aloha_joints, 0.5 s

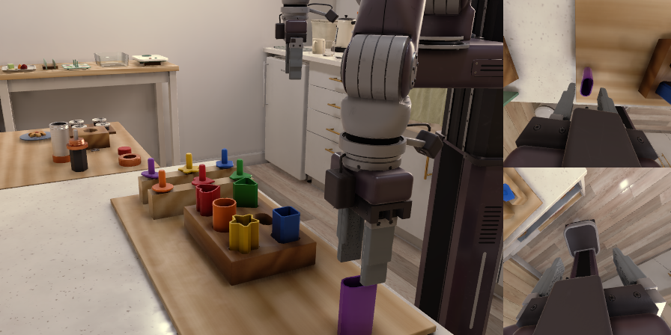R joints -22 9 21 135 0 16 22, 284 -98 241, 0 0 -100, 0 -100 0, 94. L joints 63 50 25 72 0 33 -46, 268 601 113, 0 0 -100, 30 -96 0, 44. Torso joints 834. Base. Camera 406 1091 397, -2 -95 -32, -100 2 1
[1.103, 0.875, 0.432, 1.262, 0.002, 0.574, -0.805, 0.47, -0.382, 0.155, 0.359, 2.349, -0.001, 0.280, 0.382, 1.00, 0.834, 0.000, 0.000, 0.000]

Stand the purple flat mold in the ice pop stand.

[1.106, 0.951, 0.436, 1.214, 0.002, 0.542, -0.808, 0.47, -0.382, 0.155, 0.359, 2.349, -0.001, 0.280, 0.383, 1.00, 0.834, 0.000, 0.000, 0.000]
